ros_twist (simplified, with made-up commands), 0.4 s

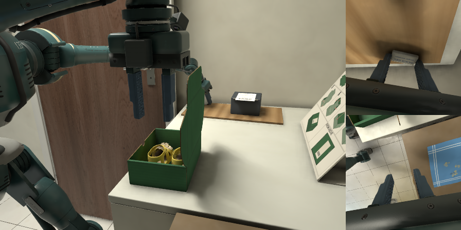R 561 -145 253, 0 1 -100, 100 -9 0, 40. L 530 695 27, 24 44 -86, -87 49 1, 47. Base. Camera 692 -508 382, -25 91 -33, 97 25 -3

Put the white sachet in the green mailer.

right_twist: {linear: {x: 0.000, y: 0.000, z: 0.000}, angular: {x: 0.00, y: 0.00, z: 0.00}}
right_gripper: {position: 0.040}
left_twist: {linear: {x: -0.009, y: -0.025, z: 0.040}, angular: {x: 0.00, y: 0.00, z: 0.00}}
left_gripper: {position: 0.043}
cmd_vel: {linear: {x: 0.000, y: 0.000}, angular: {z: 0.000}}
